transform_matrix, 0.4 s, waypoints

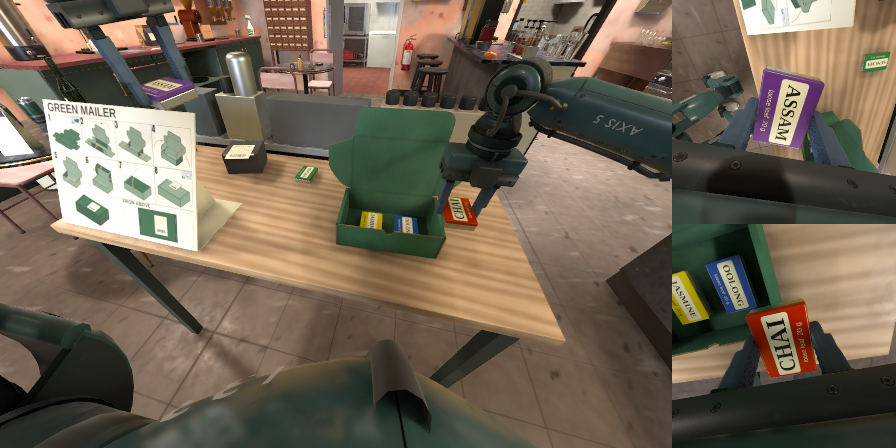R 493 -150 132, 0 2 -100, -1 -100 -2, 54. L 426 335 334, 11 -6 -99, 90 -41 13, 54. Base. Head 11 43. Camera 110 16 410, 72 15 -68, 20 -98 0
right matrix: 1.000 -0.005 0.001 0.493 -0.006 -1.000 0.016 -0.150 0.001 -0.016 -1.000 0.132; gripper: 0.054
left matrix: 0.410 0.905 0.115 0.426 0.912 -0.406 -0.059 0.335 -0.007 0.129 -0.992 0.334; gripper: 0.054
base: 0.000 0.000 0.000
head: 0.199 0.750

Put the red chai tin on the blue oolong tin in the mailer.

right matrix: 1.000 -0.005 0.001 0.493 -0.006 -1.000 0.016 -0.149 0.001 -0.016 -1.000 0.132; gripper: 0.049
left matrix: 0.410 0.905 0.115 0.426 0.912 -0.406 -0.059 0.335 -0.007 0.129 -0.992 0.333; gripper: 0.049
base: 0.000 -0.017 0.014
